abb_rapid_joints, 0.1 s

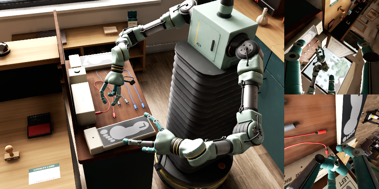R joints 57 30 -57 102 77 -87 44, 597 -62 94, 46 41 -79, 61 50 61, 33, tips 0 28 103, 20 12 147, -20 12 147. L joints 50 48 -26 73 -86 80 -20, 630 285 231, 44 -85 -28, 86 30 42, 142, tips 0 82 147, 71 -41 147, -71 -41 147. Torso joints 409. Base. Camera 1004 905 1122, -38 -62 -68, -87 50 3
T_ROB_R: MoveAbsJ [56.6,29.5,-56.6,101.9,77.5,-86.5,44.4], vmax, fine, tool0;
T_ROB_R: g_MoveTo 33.5;
T_ROB_R: Set_thumb [0.0,28.1,102.5];
T_ROB_R: Set_index [19.6,11.5,146.9];
T_ROB_R: Set_middle [-20.2,11.6,146.6];
T_ROB_L: MoveAbsJ [49.5,47.8,-26.0,72.8,-86.3,80.2,-20.3], vmax, fine, tool0;
T_ROB_L: g_MoveTo 142.1;
T_ROB_L: Set_thumb [0.0,82.0,146.6];
T_ROB_L: Set_index [71.1,-41.0,146.5];
T_ROB_L: Set_middle [-71.1,-41.0,146.5];
Set_torso [408.9];
Set_base [0.0,0.0,0.0];

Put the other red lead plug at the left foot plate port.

T_ROB_R: MoveAbsJ [56.3,31.5,-54.8,96.5,90.4,-80.6,16.7], vmax, fine, tool0;
T_ROB_R: Set_thumb [0.0,28.3,101.8];
T_ROB_R: Set_index [19.8,11.2,146.8];
T_ROB_R: Set_middle [-19.8,12.4,145.9];
T_ROB_L: MoveAbsJ [49.6,47.8,-26.0,72.7,-86.3,80.3,-20.3], vmax, fine, tool0;
